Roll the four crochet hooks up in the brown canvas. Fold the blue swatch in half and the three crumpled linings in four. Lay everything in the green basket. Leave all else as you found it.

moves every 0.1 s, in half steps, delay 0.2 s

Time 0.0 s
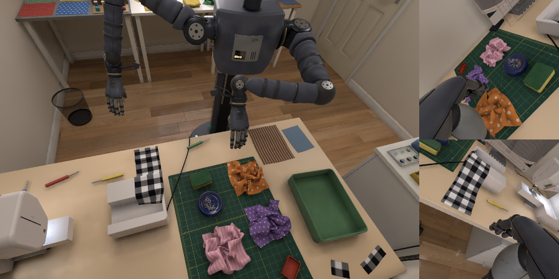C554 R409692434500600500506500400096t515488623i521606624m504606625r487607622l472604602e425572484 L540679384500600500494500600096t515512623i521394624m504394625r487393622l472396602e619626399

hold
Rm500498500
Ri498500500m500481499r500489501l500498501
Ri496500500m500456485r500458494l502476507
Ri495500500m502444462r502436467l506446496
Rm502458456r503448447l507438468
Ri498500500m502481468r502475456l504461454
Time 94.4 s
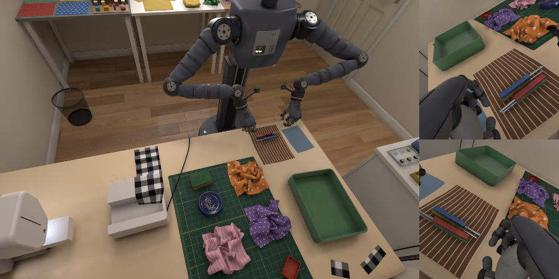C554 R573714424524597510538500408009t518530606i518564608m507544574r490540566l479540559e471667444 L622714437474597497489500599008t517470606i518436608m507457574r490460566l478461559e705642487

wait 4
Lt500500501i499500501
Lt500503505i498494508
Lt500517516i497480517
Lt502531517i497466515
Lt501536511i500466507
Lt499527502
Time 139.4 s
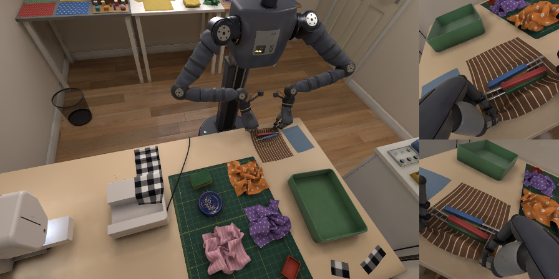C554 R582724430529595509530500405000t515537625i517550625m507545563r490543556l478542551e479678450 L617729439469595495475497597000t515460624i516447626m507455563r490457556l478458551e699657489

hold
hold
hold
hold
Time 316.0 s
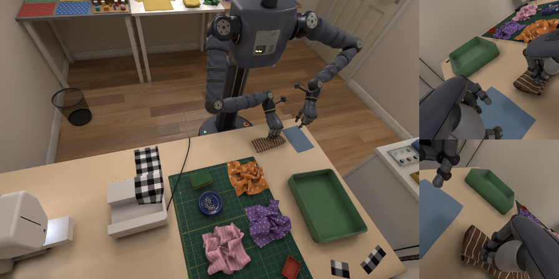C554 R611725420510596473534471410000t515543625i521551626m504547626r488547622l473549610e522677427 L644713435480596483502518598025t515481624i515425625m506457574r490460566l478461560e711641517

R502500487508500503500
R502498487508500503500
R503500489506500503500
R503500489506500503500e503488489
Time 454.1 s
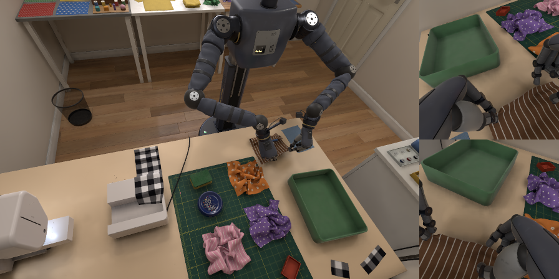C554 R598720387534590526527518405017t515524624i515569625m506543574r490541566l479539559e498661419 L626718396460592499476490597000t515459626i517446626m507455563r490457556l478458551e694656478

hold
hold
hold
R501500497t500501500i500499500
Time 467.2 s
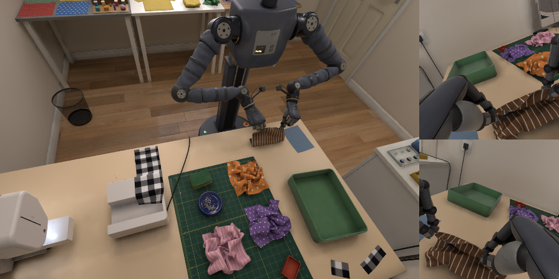C554 R589710421545587481525467409000t514539625i518551626m507545563r490543556l478542550e480673441 L618711427470587461478533592000t515459626i517446626m507455563r490457556l478458551e697666507

R495520521495500498500 L496518518495500498500
R496520518495500498500 L496518518495500498500
R495520516 L495518516495500498500
R497518515497500499500 L496518513
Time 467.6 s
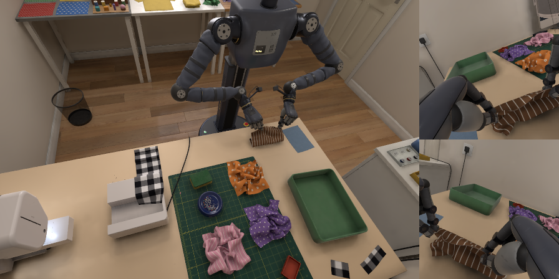C554 R588714425546586477525463411000t514539625i518551626m507545563r490543556l478542550e479675445 L617715431471586458478537590000t515459626i517446626m507455563r490457556l478458551e696668511

R498516513496500497500 L495518512497500499500
R497518511 L497516511
R497518511497500499500 L498516510497500499500
R498516510 L497516508
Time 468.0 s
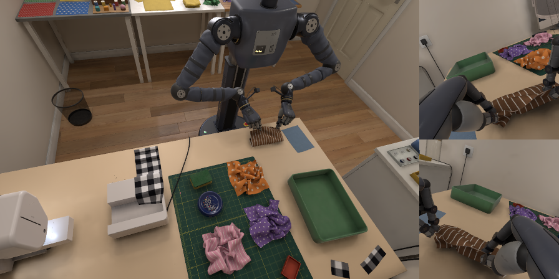C554 R587718427547585476525461411000t514539625i518551626m507545563r490543556l478542550e479677448 L616719434472585456478539589000t515459626i517446626m507455563r490457556l478458551e695670513

R497516508e501502502 L497514508
R497514506497500499500 L499512507497500499500
R499508503 L500508504
R501502502500500500500
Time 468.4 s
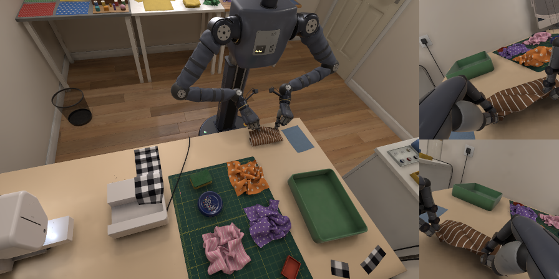C554 R586722429547584474525459412000t514539625i518551626m507545563r490543556l478542550e479678449 L616722435472584454479541589000t515459626i517446626m507455563r490457556l478458551e694671515

hold
hold
hold
hold
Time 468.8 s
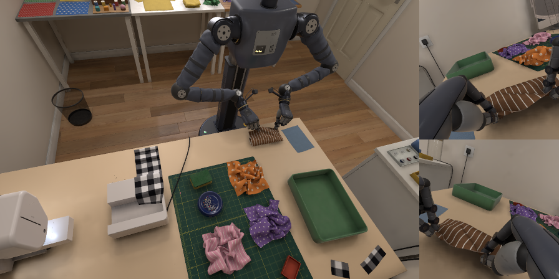C554 R587722429547584474525459412000t514539625i518551626m507545563r490543556l478542550e479678450 L616722436472584454479541589000t515459626i517446626m507455563r490457556l478458551e694672515

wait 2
Rt503516494i501486494m500500501r500499501l500500501 Lt502482493i503518492m500500501r500500501l500500501
Rt502502498i499500499m500499505r500498504l501499503 Lt501497498i500504498m500501505r500502504l501501504
Rt502488499i498515500m500500506r500497508l501498507 Lt501513499i499487500m500500506r500503508l501502507
Rt502484500i498519500m500498508r500499506l501498505 Lt501517499i499484499m500501505r500502505l500502504
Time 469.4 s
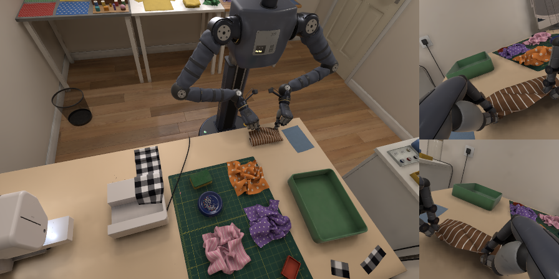C554 R587722429547584474525459412000t513539625i517551626m507545563r490543556l478542551e479678450 L616722436472584454479541589000t514459626i516446626m507455563r490457556l478458551e694672515

Rt501483500i498520499r500499503l500499503 Lt501519499i499482499m500502505
Rt500491500i499510500m500499504r500500502l500500502 Lt500510499i499491499m500502504r500500502l500500502
Rt500498500i500502500m500500502r500500502l500500502 Lt500503500m500501504
Rm500501502r500500502 Li500501500
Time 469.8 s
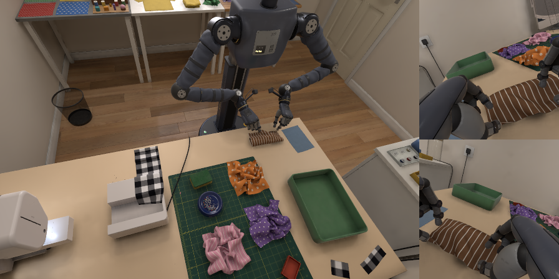C554 R587722429547584474525459412018t515524624i515570625m507543572r490540563l479540557e479678450 L616722436472584454479541589017t515476624i515430625m507457571r490460562l478460556e694672515

Rr500500502l500500502 Lm500499502r500500502l500500501
Lr500500502
hold
Ll501501501
hold
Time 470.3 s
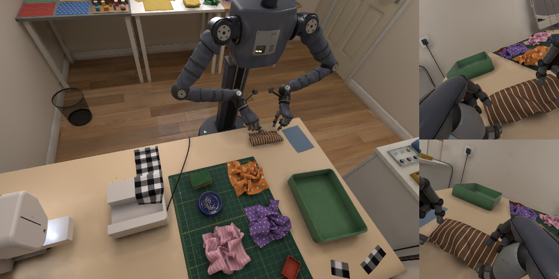C554 R587722429547584474525459412018t515523624i515570625m507543574r490540566l478540560e479678450 L616722436472584454479541589019t515477625i515430625m507457574r490460566l479461560e694672515

hold
R499500503
R497498504503500501500 L499498503503500501500
R496494505505500502500 L499496507505500502500
R495490507508500503500 L500494509507500501500
R497488506509500504500 L504492507508500503500
R496486502510500506500 L505488506510500502500
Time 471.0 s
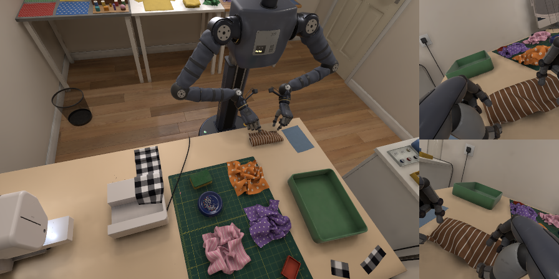C554 R586721430546585476525462411018t515523624i515570625m507543574r490540566l478540560e478677449 L616722437472585456478539590019t515477625i515430625m507457574r490460566l479461560e694671515

R496482497510502506500 L506482503511500499500
R496478497509502509500 L510476502510502497500
R496476497510502511500 L511474503510502497500e519474488
R498476496510502511500 L513474502511502499500
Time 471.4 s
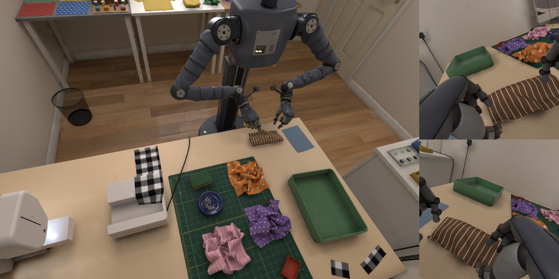C554 R585718431543589482526470408018t515523624i515570625m507543574r490540566l478540560e478676447 L617719438471588462478532592019t515477625i515430625m507457574r490460566l479461560e697668514

R500480496509502509500 L514478502510502497500
R501484497507502510500 L517482502509504495500
R502484499508502511500 L517486502508504494500
R503486496508502511500 L519490501505506493500
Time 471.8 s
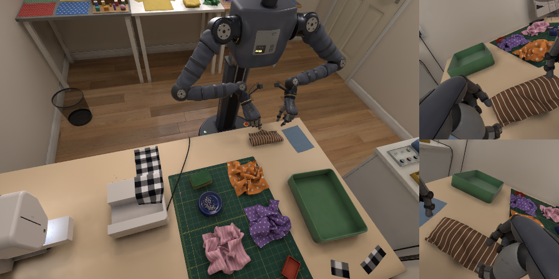C554 R584714430536593488526478406018t515523624i515570625m507543574r490540566l478540560e481675444 L620714439473591469481526595019t515477625i515430625m507457574r490460566l479461560e701662512

R506488495508502511500e526500475 L521492501505506493500
R507488492508502511500 L525492500505506493500
R507488492508502511500 L527494500505506493500
R509490491507502510500 L528494497505506493500
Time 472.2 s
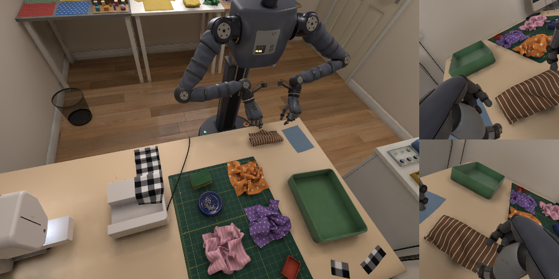C554 R585711430528596494526486405018t515523624i515570625m507543574r490540566l478540560e486675439 L624712439477594475486523596019t515477625i515430625m507457574r490460566l479461560e704657512

R511492490507502510500 L528494497505506493500
R512492489508500511500 L528496497505506493500
R512492489506500512500 L528498497503506494500
R511494490505502509500 L523498497503506494500
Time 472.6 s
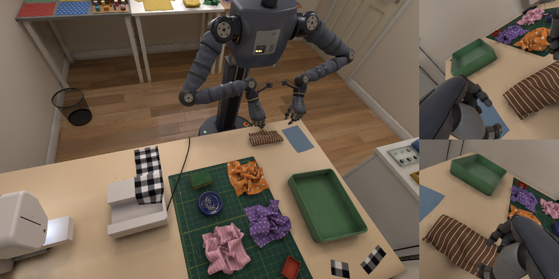C554 R587709428521598499526494404018t515523624i515570625m507543574r490540566l478540560e492676435 L630711439481596479491519598019t515477625i515430625m507457574r490460566l479461560e707651513

R508496494505502506500 L519498497
R504498495503500505500 L511500499501502497500
R503500496502500504500 L506500499
R502500499
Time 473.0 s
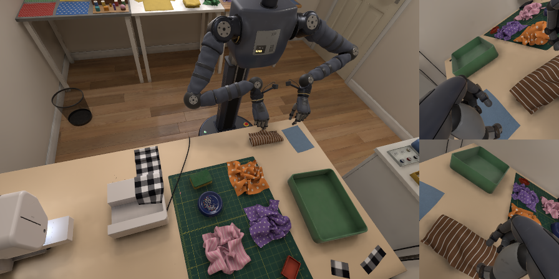C554 R588708426514599503525499403018t515523624i515570625m507543574r490540566l478540560e497676433 L635710438484597482495518598019t515477625i515430625m507457574r490460566l479461560e708648514

hold
hold
R500500500
Lt500501500i500498501m499500501
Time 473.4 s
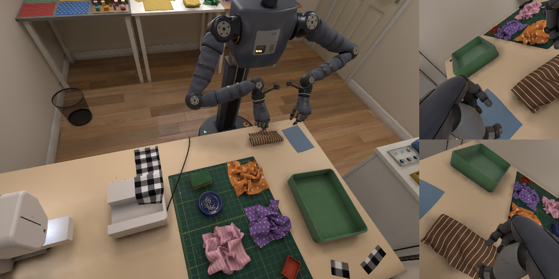C554 R589708426513599504525500403018t515523624i515570625m507543574r490540566l478540560e498676433 L636710438484597482496518598019t515477625i515430625m507457574r490460566l479461560e708648514

Lt499509502i501489503m499499513
Lt499522501i503478502m498483537
Lt500530499i506474499m498459547
Lt501527497i505477497m498439536
Li506485497m502454516
Lt500507498m502473502
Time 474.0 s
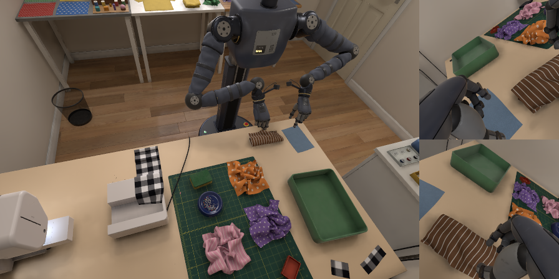C554 R589708426513599504525500403018t515523624i515570625m507543574r490540566l478540560e498676433 L636710438484597482496518598068t515501626i519405627m504432618r490460566l479461560e708648514

hold
Lt500497501i500501500m501499499
R497500499 Lt500487501i500509501m500510499
R494498497499498498500 Lt500484501i500513501m500512500
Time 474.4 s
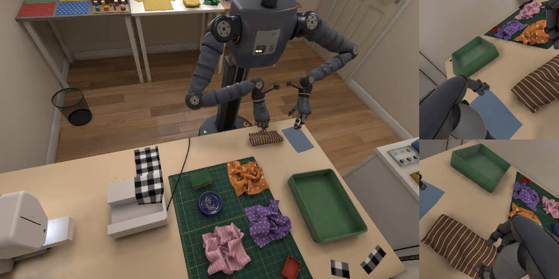C554 R589708426513599504525500403018t515523624i515570625m507543574r490540566l478540560e498676433 L636710438484597482496518598096t515512623i524394624m506394626r490460566l479461560e708648514

R488496495499494498500 Lt500487500i500514500m500512500
R482494491500490500500 Lt500489500i500512500m500513500
R476492488500488500500 L497500499502500499500t500488500i500512500m500512500
R473492487499486498500 L494498497t500492500i500506500m500512500
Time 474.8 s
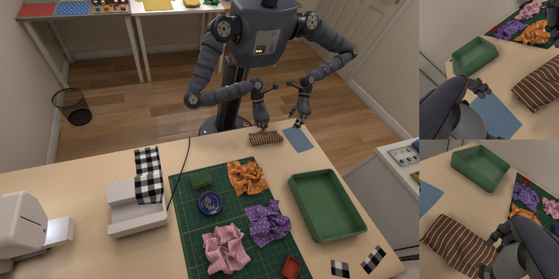C554 R587707425514599504528500404018t515523624i515570625m507543574r490540566l478540560e493674433 L636710438484597482496518598073t515496624i524409625m506408625r490460566l479461560e708648514

R469492484498486496500 L489496492502500499500t500495500i500505500m500505500
R469492484499486498500 L485494488502498499500t500501500i500501500m501500500
R471492483499486498500e452460498 L478494484504498498500t500495500i500504500m500501500r500500499l500500499
R473494483499484498500 L473494483505498497500t500498500i500503500r499500500l500499500
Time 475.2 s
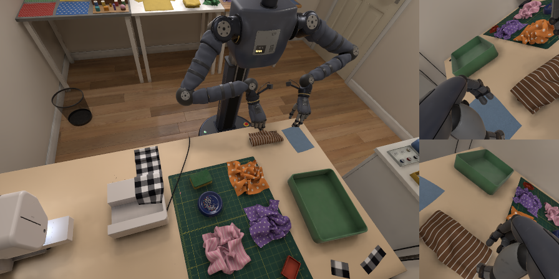C554 R582706422514599504536499407018t515523624i515570625m507543574r490540566l478540560e486669433 L635710437485597483496517598053t515487624i524418625m506420625r490460566l479461560e708649513

R473496483499484498500 L471494479504498495500t500494500i500503500m500504500r500500499l500500499e483522450
R474496484499486498500 L469494480504496495500t500499500i500501500m500501500r500500501l500500501e482522448
R476498483499486498500 L469496480t500501500
R477498482499484498500 L469496480504498498500
